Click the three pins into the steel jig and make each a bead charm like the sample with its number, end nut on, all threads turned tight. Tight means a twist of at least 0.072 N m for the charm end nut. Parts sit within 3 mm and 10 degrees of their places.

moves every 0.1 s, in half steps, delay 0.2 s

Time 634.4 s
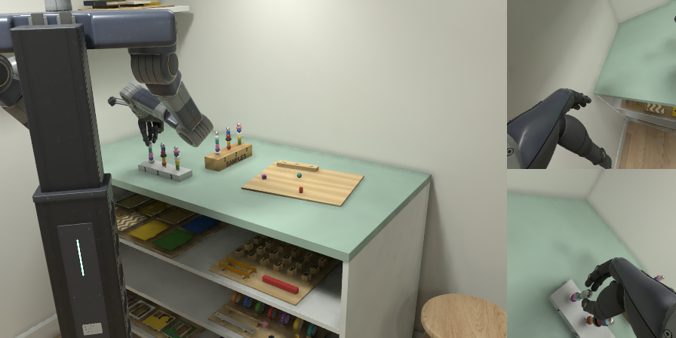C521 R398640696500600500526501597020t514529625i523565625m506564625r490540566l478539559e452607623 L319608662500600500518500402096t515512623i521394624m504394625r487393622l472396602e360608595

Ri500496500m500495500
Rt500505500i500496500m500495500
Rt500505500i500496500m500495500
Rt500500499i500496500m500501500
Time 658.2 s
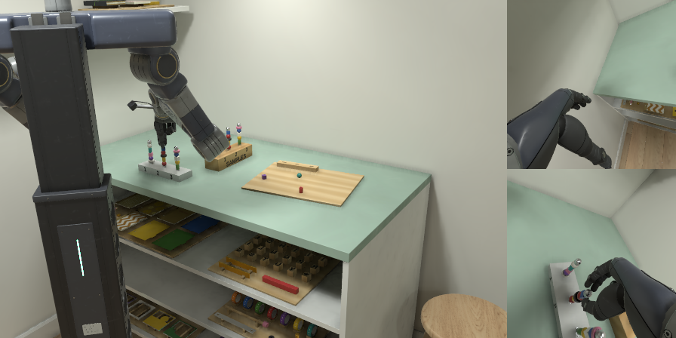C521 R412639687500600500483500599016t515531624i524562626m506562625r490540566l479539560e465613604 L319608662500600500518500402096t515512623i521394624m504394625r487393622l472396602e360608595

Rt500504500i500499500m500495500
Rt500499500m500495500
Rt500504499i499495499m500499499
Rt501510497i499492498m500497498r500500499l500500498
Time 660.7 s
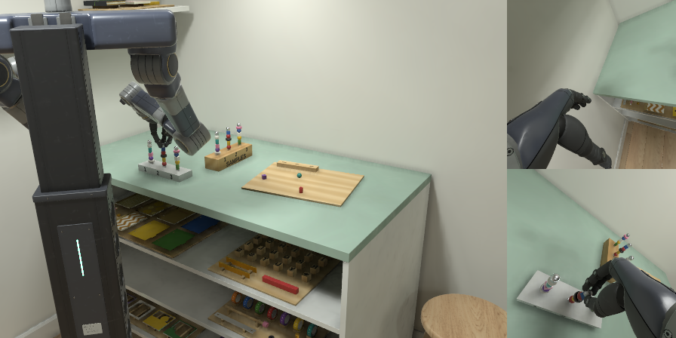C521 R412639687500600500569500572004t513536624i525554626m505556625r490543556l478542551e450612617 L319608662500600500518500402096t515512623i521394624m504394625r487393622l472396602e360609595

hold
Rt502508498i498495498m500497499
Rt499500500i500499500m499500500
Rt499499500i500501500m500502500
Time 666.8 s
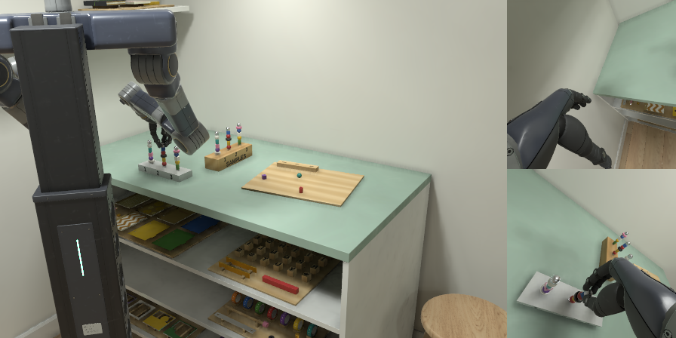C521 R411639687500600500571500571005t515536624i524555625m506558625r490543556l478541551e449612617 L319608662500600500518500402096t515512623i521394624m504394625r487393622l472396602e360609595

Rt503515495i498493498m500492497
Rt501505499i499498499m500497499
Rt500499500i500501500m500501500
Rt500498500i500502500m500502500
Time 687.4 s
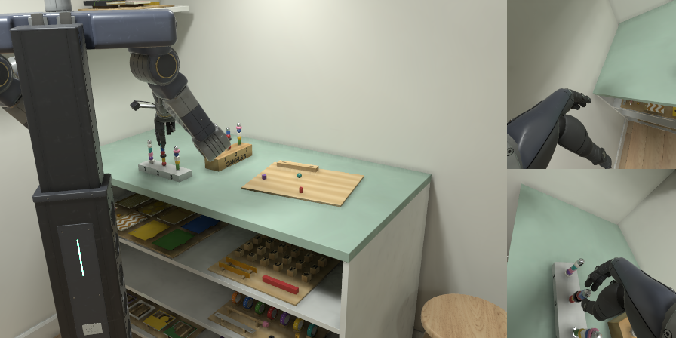C521 R412639686500600500472500596020t515529624i524564625m507564625r490540566l479539560e466612604 L319608662500600500518500402096t515512623i521394624m504394625r487393622l472396602e360608595

R500500498498412502500
R500498500500414502500
R498496498500426502500
R496496499500442502500
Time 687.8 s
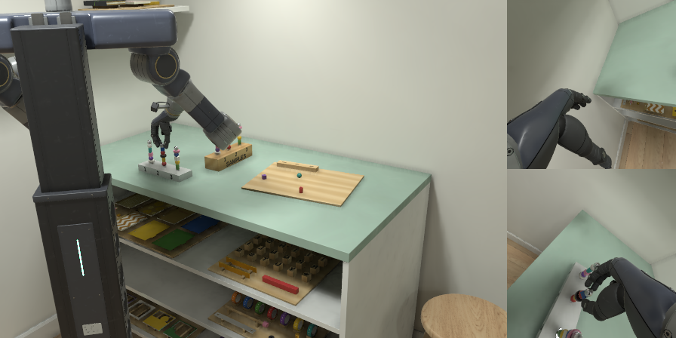C521 R412640686501600499418501557021t515529624i524564625m507565625r490540566l479539560e474605609 L319608662500600500518500402096t515512623i521394624m504394625r487393622l472396602e360608595

R498496498500468502500e500480526
hold
hold
Rt500506500i500495500m500495500
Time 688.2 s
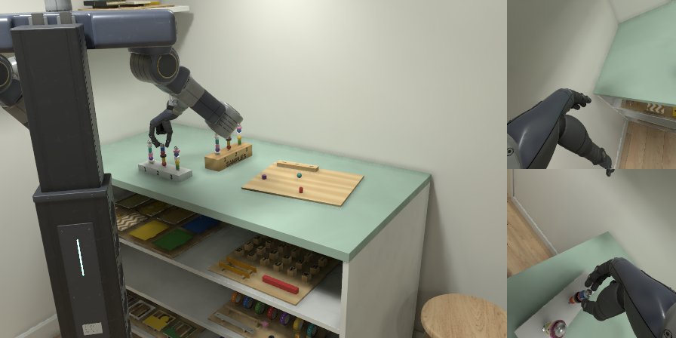C521 R412639687500600499403500526021t515529624i524564625m507565625r490540566l479539560e475599617 L319608662500600500518500402096t515512623i521394624m504394625r487393622l472396602e360608595

hold
R498500498i500495500m500495500
Rt500505500i500495500m500495500
Rt500500499i500495500m500495500
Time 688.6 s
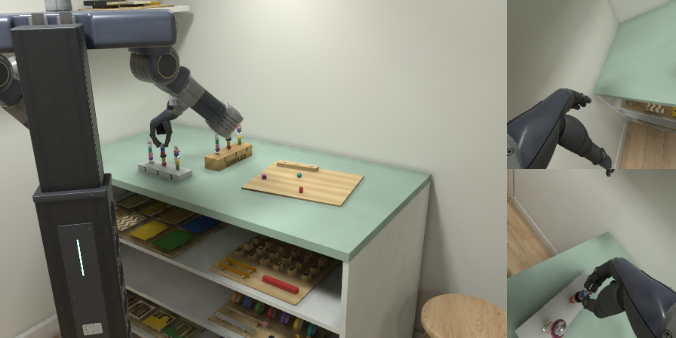C521 R412639686499600499403500526012t515534625i524560625m507560625r490540566l479539560e476599617 L319608662500600500518500402096t515512623i521394624m504394625r487393622l472396602e360608595

Rt500502499i500499499m500499499
Rt501508497i499498498m499498498r500500499l500500499
Rt501515496i499496498m499497498r500500497l501500497
Rt502516495i499494498m499494497
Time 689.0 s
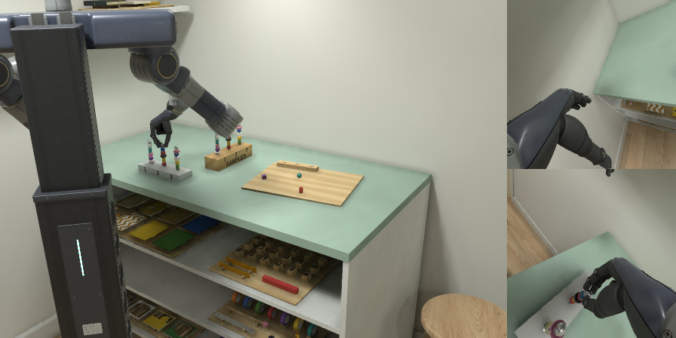C521 R412640686499600499403500526009t515533624i524557625m507558625r490540566l479539560e475599617 L319608662500600500518500402096t515512623i521394624m504394625r487393622l472396602e360608595

Rr500500497l501501497
Rt501512496i498493498r500500497l501501497
hold
Rr500500497l500500498
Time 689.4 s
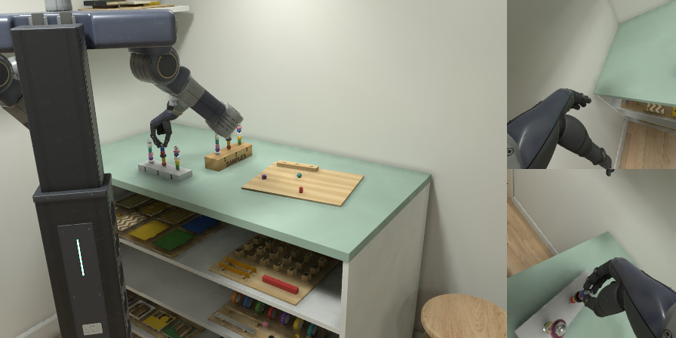C521 R412640686499600499403500526006t515537624i524558625m505558625r490540563l479540556e475599617 L319608662500600500518500402096t515512623i521394624m504394625r487393622l472396602e360608595

hold
Rr500501497l500500498
Rt501509497i499495498m500496498r500500498
Rt500503499i500499499m500499499r500500501l501500500
Rt500499500i500501500m500501500l500500501
Rt500498500i500502500m500502500
Rt500497500i500503500m500503500l500500501
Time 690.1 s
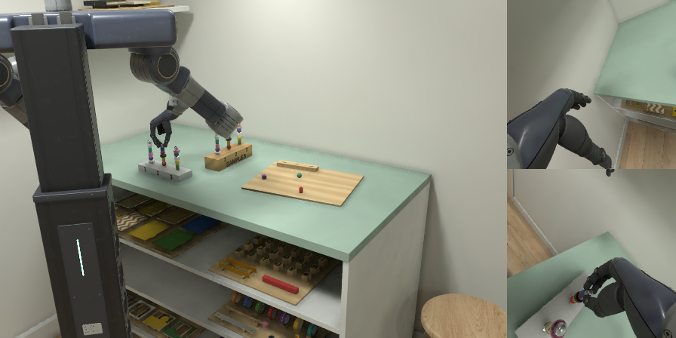C521 R412640686499600499403500526008t515536624i524558625m505559625r490540559l479540553e475599617 L319608662500600500518500402096t515512623i521394624m504394625r487393622l472396602e360608595

Rt500496500i500505500m500504500
Rt500496500i500505500m500504500r500500502l501499502
Rt500497500i500503500r500501504l500499504
Rt500498500m501501500r500500504
Rl500500503
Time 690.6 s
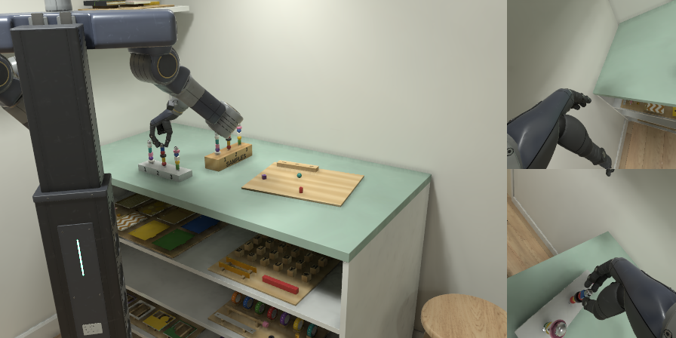C521 R412640687499600499403500526017t515531624i524564625m505563625r490540560l479540554e475599617 L319608662500600500518500402096t515512623i521394624m504394625r487393622l472396602e360608595

R498498500t500504500i500496500m501496500r500500503l500500502
Rr500500502
Ri500495500m500496500
Rt500504500i500495500m500496500
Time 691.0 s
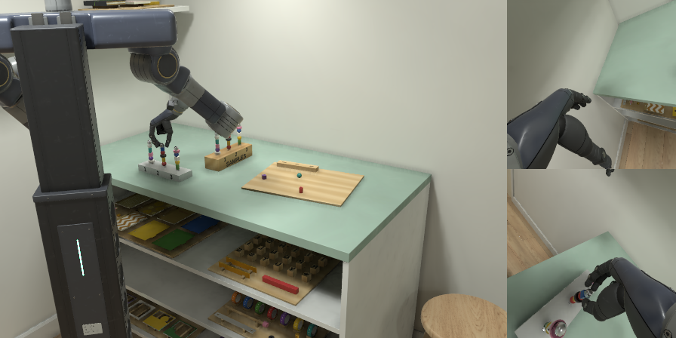C521 R412640687499600499403500526020t515530624i524564625m506564625r490540564l478539558e475599617 L319608662500600500518500402096t515512623i521394624m504394625r487393622l472396602e360608595

Ri500495500m500496500
Rt500499500i500499500m500496500
Rt501501500i499499500m499500500
Rt501508498i499497499m499499499r500500499l501500499
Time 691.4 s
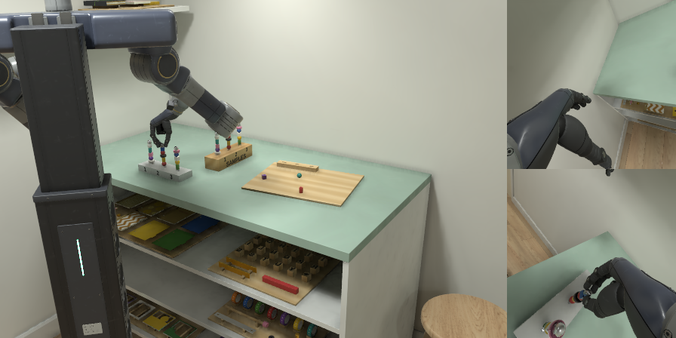C521 R412639687499600499403500526009t515534624i524559626m507558625r490540566l478539559e475599617 L319608662500600500518500402096t515512623i521394624m504394625r487393622l472396602e360608595

Rt501513496i499494498m500497498r500500497l501501497
Rt501513496m500495498
Ri499493497m500495498r500500497l501500497
Rr500500497l500500498
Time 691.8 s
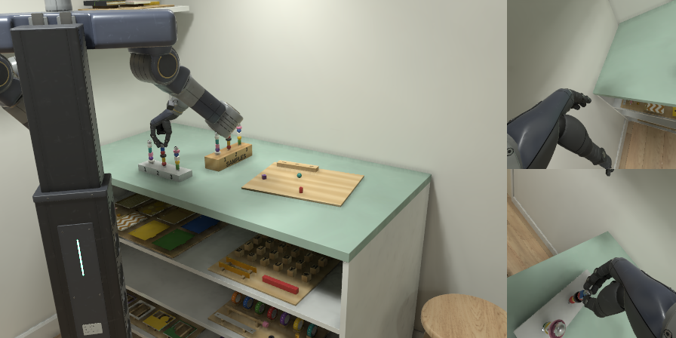C521 R412639687499600499403500526007t515536624i524558626m506558625r490540564l479539557e475599617 L319608662500600500518500402096t515512623i521394624m504394625r487393622l472396602e360608595

Rl500500498
Rt502512496i498493498r500500497l500500498
Rt502513496m500495498l500501498
Rr500501497l500501498
Ri498492497l500501498
R499498496500506498500t502516494i498490496m499493497
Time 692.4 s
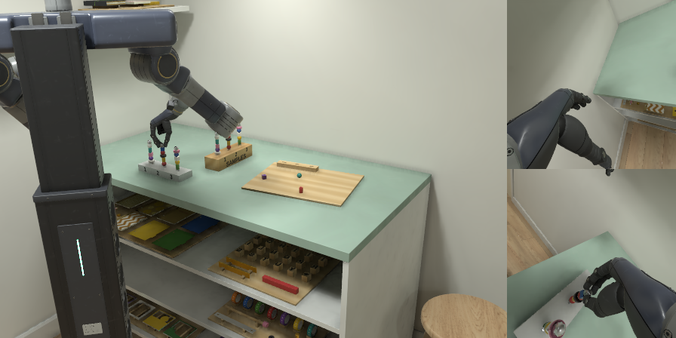C521 R412640687499600499403500526006t515536624i524558626m506557625r490540559l479540553e475599617 L319608662500600500518500402096t515512623i521394624m504394625r487393622l472396602e360608595

R499498496502534498500t502520492i498488496m499492496r499501498l500501499
R499498496502560498500t503521492m499491496
R499498496502570498500t504521492i497488495
R499498496502572500500i496487495r500501499
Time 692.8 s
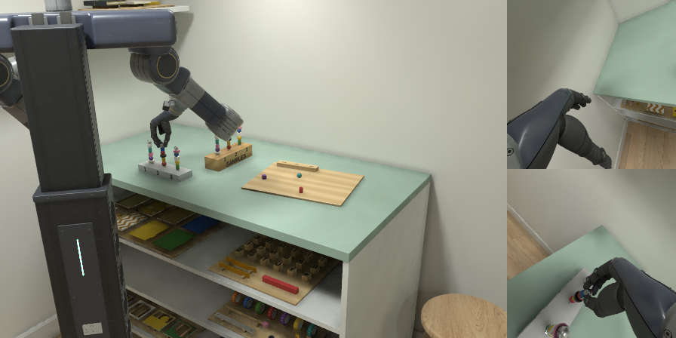C521 R412640687500600500410500543004t513537623i525557626m505556624r490542557l478541551e476600615 L319608662500600500518500402096t515512623i521394624m504394625r487393622l472396602e360608595

R498498498502574500500e479530471
R498496498500568500500t507520492
R500496498500540500500
Rt509520493
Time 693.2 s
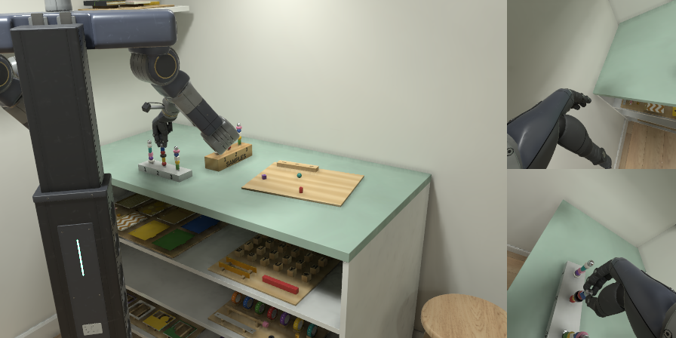C521 R412640686500600500445500584003t510538623i524557626m505556624r490543556l478542551e473608606 L319608662500600500518500402096t515512623i521394624m504394625r487393622l472396602e360608595

hold
hold
Rt511520492i497486495
hold
hold
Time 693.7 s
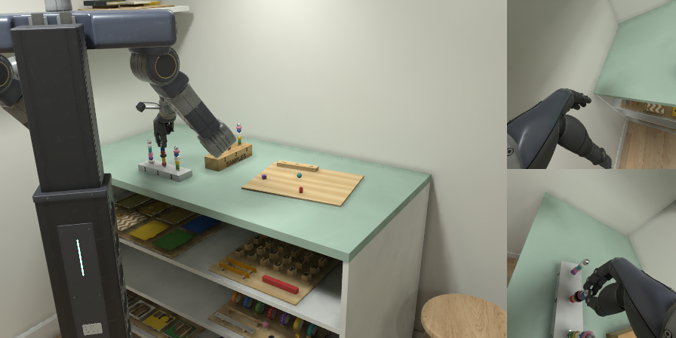C521 R412639686500600500455500589003t511538624i524557626m505555624r490543556l478542551e470610604 L319608662500600500518500402096t515512623i521394624m504394625r487393622l472396602e360608595

hold
Rt508514495i498489496m500494497
Rt502504499i499497499m500498499
Rt499499500i500501500m500501500
Rt499498500i499502500m500503501
Rt500497500i499503500m500504500
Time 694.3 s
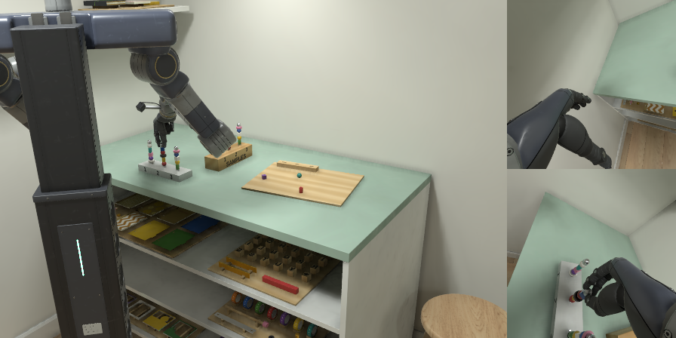C521 R412639687500600500455500589003t512538624i525558626m505554624r490543556l478542551e470610604 L319608662500600500518500402096t515512623i521394624m504394625r487393622l472396602e360608595

Rt500496500i500504499m500505500r500500501
Rt502495500i499504499m501507500r500498503l500499504
Rt503496500i500502499m501504500r500498506l500499503
Rm501502501r500499504l501498506
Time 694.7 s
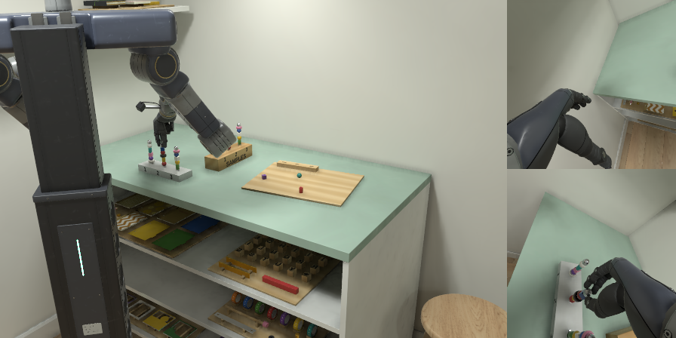C521 R412639687500600500455500589011t511534624i524562626m505559624r490543556l478542551e470610604 L319608662500600500518500402096t515512623i521394624m504394625r487393622l472396602e360608595

Rt502499501i500499500l501499504
Rr500500502l500500503
Rl500500502
Rt501500500r500500502
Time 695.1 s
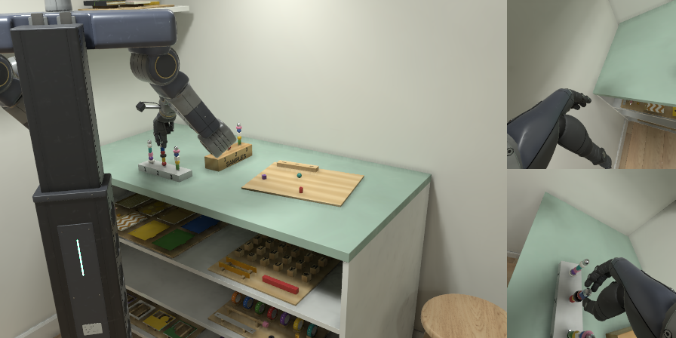C521 R412639687500600500455500589018t514531624i524564625m506563625r490541561l479539557e470610604 L319608662500600500518500402096t515512623i521394624m504394625r487393622l472396602e360608595

Rr500500502
Rr500500502
R500498498500494500500t500498500i500501500m500502500r500500502
R500498498500470500500
R500498498500444500500t500499500
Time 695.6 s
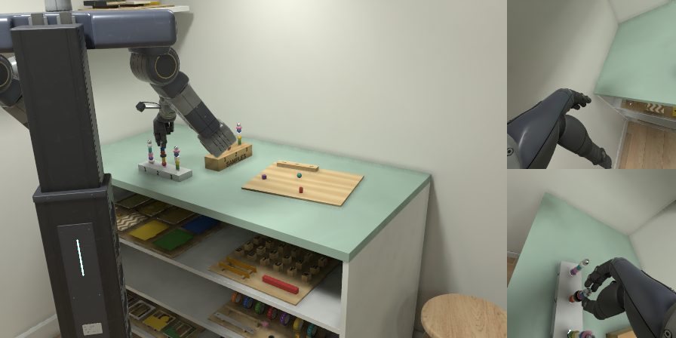C521 R412639686500600500454500589018t515530625i524563625m506563625r490541565l478539559e470610604 L319608662500600500518500402096t515512623i521394624m504394625r487393622l472396602e360608595

R500500500500422500500i500501500
R502498500500410500500
R500496500500418500500
R498496500500436502500
